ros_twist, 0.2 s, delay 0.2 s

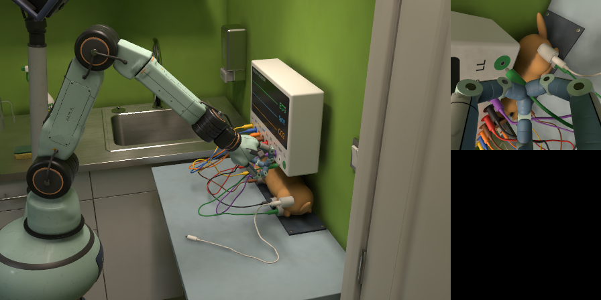R 580 -49 202, 72 13 -68, -70 15 -70, 1, tips 0 -7 129, 9 3 133, -9 3 133. Camera 130 -1302 887, 23 88 -43, 97 -25 -1

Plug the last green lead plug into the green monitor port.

twist: {linear: {x: 0.031, y: 0.010, z: -0.007}, angular: {x: 0.00, y: 0.00, z: 0.00}}
gripper: {position: 0.000}
thumb: {thumb_x: 0.000, thumb_y: 0.000, thumb_z: 0.000}
index: {index_x: 0.000, index_y: 0.000, index_z: 0.000}
middle: {middle_x: 0.000, middle_y: 0.000, middle_z: 0.000}
